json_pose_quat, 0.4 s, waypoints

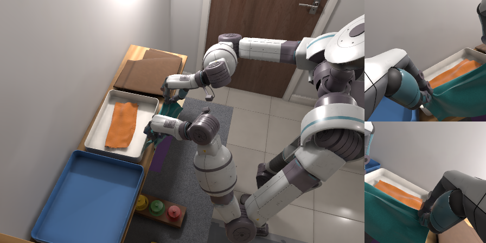R 634 82 485, 35 8 -93, 94 -1 35, 0, tips 21 47 152, 30 58 153, 4 59 153. L 636 263 487, 36 -8 -93, -93 0 -36, 0, tips 21 -49 153, 31 -58 154, 6 -60 153. Base. Camera 420 898 1522, 10 -57 -82, -97 -23 4
{"right": {"position": [0.634, 0.082, 0.485], "rotation": [0.097, 0.692, 0.698, 0.154], "gripper": 0.000, "thumb": [0.021, 0.047, 0.152], "index": [0.030, 0.058, 0.153], "middle": [0.004, 0.059, 0.153]}, "left": {"position": [0.636, 0.263, 0.487], "rotation": [0.099, -0.688, 0.701, -0.157], "gripper": 0.000, "thumb": [0.021, -0.049, 0.153], "index": [0.031, -0.058, 0.154], "middle": [0.006, -0.060, 0.153]}, "base": [0.000, 0.000, 0.000]}

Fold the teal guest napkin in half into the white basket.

{"right": {"position": [0.661, 0.081, 0.483], "thumb": [0.025, 0.074, 0.141], "index": [0.028, 0.041, 0.145], "middle": [0.007, 0.051, 0.149]}, "left": {"position": [0.663, 0.263, 0.484], "rotation": [0.096, -0.689, 0.701, -0.155], "thumb": [0.025, -0.079, 0.140], "index": [0.028, -0.040, 0.145], "middle": [0.007, -0.054, 0.149]}}
